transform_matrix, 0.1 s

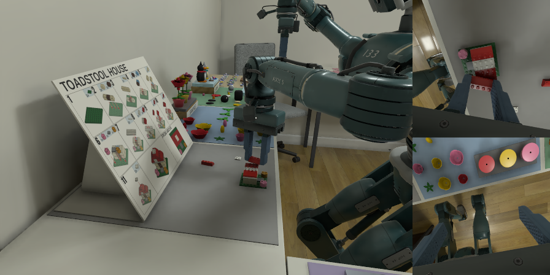R 329 -208 257, 0 0 -100, 0 -100 0, 110. L 384 236 57, -1 -1 -100, 91 -42 0, 31. Base. Camera 367 942 363, 18 -92 -35, -98 -20 1
right matrix: 1.000 0.000 -0.001 0.329 0.000 -1.000 0.000 -0.208 -0.001 0.000 -1.000 0.257; gripper: 0.110
left matrix: 0.425 0.905 -0.006 0.384 0.905 -0.425 -0.012 0.236 -0.013 0.000 -1.000 0.057; gripper: 0.031
base: 0.000 0.000 0.000

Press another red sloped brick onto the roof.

left matrix: 0.269 0.963 -0.004 0.388 0.963 -0.269 -0.004 0.247 -0.005 -0.003 -1.000 0.056; gripper: 0.001
